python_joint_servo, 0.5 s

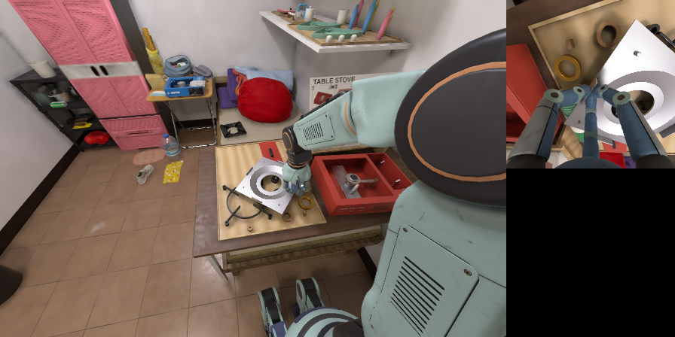R joints 1 7 117 -10 45 -38, 386 -35 82, -1 -12 -99, 71 70 -9, 0, tips 0 -9 145, 4 3 145, -5 3 145. Torso joints 161. Base. Camera 58 194 610, 65 -14 -74, -21 -98 0
arm.servo_j([0.009, 0.127, 2.038, -0.171, 0.793, -0.669])
arm.gripper.move(0.000)
arm.move_thumb(0.000, -0.009, 0.145)
arm.move_index(0.004, 0.003, 0.145)
arm.move_middle(-0.005, 0.003, 0.145)
torso.move(0.161)
base.move(0.000, 0.000, 0.000)

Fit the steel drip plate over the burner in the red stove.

arm.gripper.move(0.063)
arm.move_thumb(0.000, 0.032, 0.107)
arm.move_index(-0.038, -0.022, 0.083)
arm.move_middle(0.038, -0.022, 0.084)
